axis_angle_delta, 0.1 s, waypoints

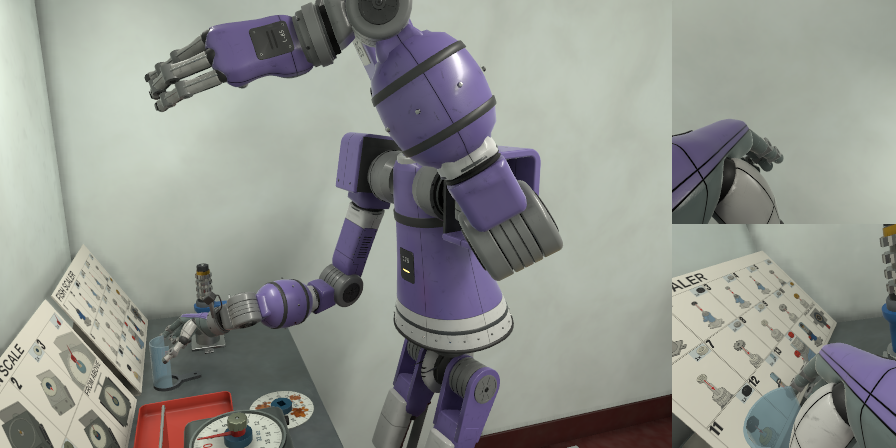R 540 -269 93, 82 5 -58, 6 -100 0, 55, tips 15 -1 125, 15 94 125, 6 43 74, -10 40 66. L 507 246 677, 32 -86 -40, -93 -36 3, 96, tips 15 12 123, 21 -106 124, 4 -106 125, -13 -107 122. Base. Camera 629 865 648, -42 -88 -24, -90 43 -1

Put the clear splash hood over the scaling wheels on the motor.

right position: 0.0 0.0 0.0; gripper: 5.4; thumb: 0.0 0.0 0.0; index: 0.0 0.0 0.0; middle: 0.0 0.1 -0.1; ring: 0.0 0.0 0.0
left position: 0.0 0.0 0.0; rotation: -0.97 0.06 0.22 0.1
base: 0.0 0.0 0.0
